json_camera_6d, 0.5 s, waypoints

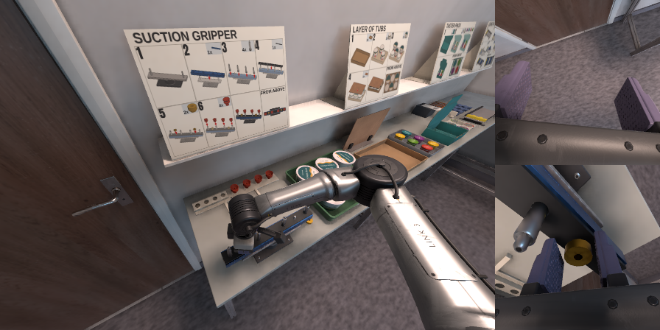R -9 248 525, -1 74 67, -5 67 -74, 37. L -472 296 67, -21 20 96, 97 12 19, 94. Base. Head -24 42. Camera 636, 0 -75 -67
{"right": {"position": [-0.009, 0.248, 0.525], "rotation": [0.999, 0.041, -0.035, -0.054, 0.669, -0.741], "gripper": 0.037}, "left": {"position": [-0.472, 0.296, 0.067], "rotation": [0.079, -0.972, 0.220, 0.974, 0.122, 0.190], "gripper": 0.094}, "base": [0.000, 0.000, 0.000], "head": [-0.418, 0.729]}

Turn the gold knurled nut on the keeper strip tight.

{"right": {"position": [-0.009, 0.248, 0.525], "rotation": [0.995, 0.072, -0.070, -0.100, 0.667, -0.739], "gripper": 0.000}, "left": {"position": [-0.472, 0.296, 0.068], "rotation": [0.079, -0.972, 0.220, 0.974, 0.122, 0.190], "gripper": 0.094}, "base": [0.000, 0.000, 0.000], "head": [-0.416, 0.730]}
